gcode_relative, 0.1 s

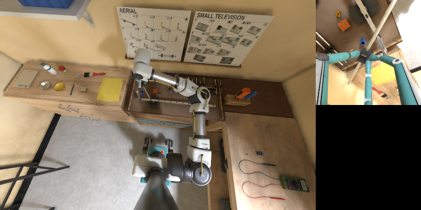R 582 177 243, 9 20 -98, -48 87 13, 12, tips 0 -29 198, 3 2 199, -4 2 200. Base. Camera 163 1 933, 36 4 -93, 10 -99 0

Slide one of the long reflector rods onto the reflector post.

G91 G1 X-11.3 Y9.9 Z-1.5 A-1.8 B-1.2 C-7.0 S27.8
